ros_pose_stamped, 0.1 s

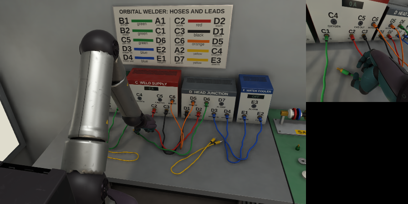R 613 24 40, 22 34 -91, 83 -55 0, 6, tips 18 32 106, 18 62 108, 7 43 74, -10 40 66, -22 39 60. Base. Camera -269 -260 761, 83 21 -53, 21 -98 -5
pose: {position: {x: 0.6131, y: 0.0243, z: 0.0404}, orientation: {x: -0.862, y: -0.463, z: -0.184, w: 0.100}}
gripper: {position: 0.0059}
thumb: {thumb_x: 0.0176, thumb_y: 0.0317, thumb_z: 0.1064}
index: {index_x: 0.0181, index_y: 0.0623, index_z: 0.1079}
middle: {middle_x: 0.0066, middle_y: 0.0430, middle_z: 0.0742}
ring: {ring_x: -0.0098, ring_y: 0.0399, ring_z: 0.0657}
little: {little_x: -0.0216, little_y: 0.0390, little_z: 0.0596}
base: {forward: 0.0000, left: 0.0000, turn_left: 0.000}

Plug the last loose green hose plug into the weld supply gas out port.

pose: {position: {x: 0.6187, y: 0.0345, z: 0.0217}, orientation: {x: -0.869, y: -0.449, z: -0.185, w: 0.097}}
gripper: {position: 0.0057}
thumb: {thumb_x: 0.0176, thumb_y: 0.0315, thumb_z: 0.1065}
middle: {middle_x: 0.0066, middle_y: 0.0433, middle_z: 0.0739}
ring: {ring_x: -0.0099, ring_y: 0.0400, ring_z: 0.0653}
little: {little_x: -0.0214, little_y: 0.0391, little_z: 0.0592}
